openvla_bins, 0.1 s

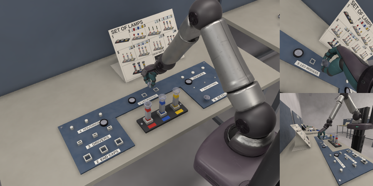R 52 -51 1308, 3 71 71, -52 -59 62, 23, tips 15 27 124, 24 66 125, 6 65 126, -10 41 60, -22 41 54. Camera 962, -3 -71 -70

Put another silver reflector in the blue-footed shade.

132 129 111 129 129 127 22 128 128 128 128 128 128 128 128 128 128 128 128 128 128 128
